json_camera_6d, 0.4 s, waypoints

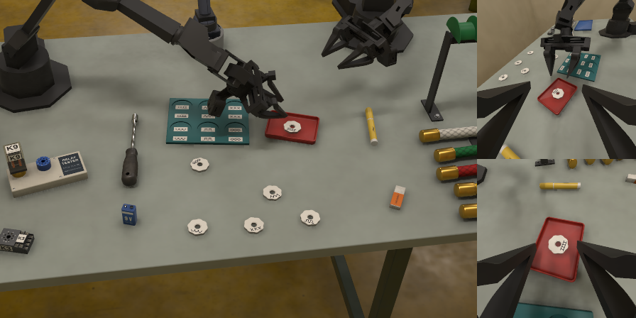R 95 -119 1611, 68 44 59, 13 72 -69, 52. L 218 -226 1596, -78 62 -4, -44 -51 74, 66. Camera 1105, 3 -72 -70
{"right": {"position": [0.095, -0.119, 1.611], "rotation": [0.724, -0.541, -0.429, 0.127, 0.715, -0.687], "gripper": 0.052}, "left": {"position": [0.218, -0.226, 1.596], "rotation": [-0.436, -0.599, -0.671, -0.441, -0.508, 0.740], "gripper": 0.066}}

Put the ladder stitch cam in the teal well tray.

{"right": {"position": [0.124, -0.107, 1.628], "rotation": [0.742, -0.540, -0.397, 0.131, 0.698, -0.704], "gripper": 0.052}, "left": {"position": [0.218, -0.226, 1.596], "rotation": [-0.436, -0.599, -0.672, -0.442, -0.508, 0.739], "gripper": 0.066}}
